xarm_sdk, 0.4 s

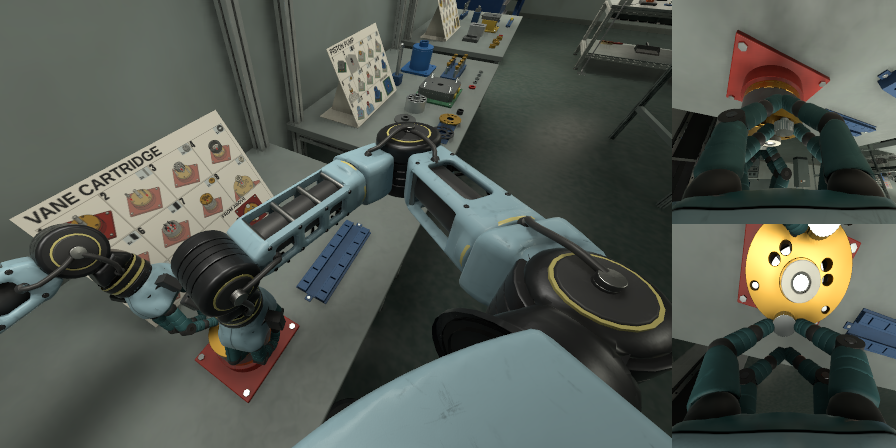R 301 -27 114, 0 0 -100, 68 -73 0, 17, tips 19 -16 130, 19 17 130, -19 6 130, -19 -4 131. L 405 36 104, -29 -37 -88, 79 -62 0, 0, tips 19 3 130, 19 -7 131, -19 -17 130, -19 17 131. Base. Camera 117 -45 574, 53 -38 -76, -58 -81 0
right.set_servo_cartesian([301.3, -26.8, 114.2, 179.9, 0.1, 42.7])
right.set_gripper_position(132)
right.move_thumb(18.5, -16.3, 130.4)
right.move_index(18.6, 17.2, 129.8)
right.move_middle(-18.6, 5.5, 130.2)
right.move_ring(-18.6, -3.8, 130.5)
left.set_servo_cartesian([405.0, 35.5, 104.3, 179.9, 27.8, 51.9])
left.set_gripper_position(0)
left.move_thumb(18.6, 2.8, 129.8)
left.move_index(18.6, -6.5, 130.6)
left.move_middle(-18.6, -17.1, 130.3)
left.move_ring(-18.6, 17.1, 130.7)
base.move(0.0, 0.0, 0.0)

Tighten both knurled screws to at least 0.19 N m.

right.set_servo_cartesian([301.5, -26.4, 114.7, 179.8, 0.0, 42.6])
right.set_gripper_position(18)
right.move_thumb(18.9, 6.7, 119.5)
right.move_index(17.6, -18.8, 107.8)
right.move_middle(-18.6, -27.4, 105.2)
right.move_ring(-18.6, 30.1, 103.7)
left.set_servo_cartesian([408.8, 31.4, 104.7, 180.0, 27.9, 34.7])
left.move_thumb(18.6, -20.0, 114.4)
left.move_index(18.6, 27.4, 105.4)
left.move_middle(-18.6, 17.9, 108.9)
left.move_ring(-18.6, -19.1, 108.5)
base.move(0.0, -0.3, 0.0)
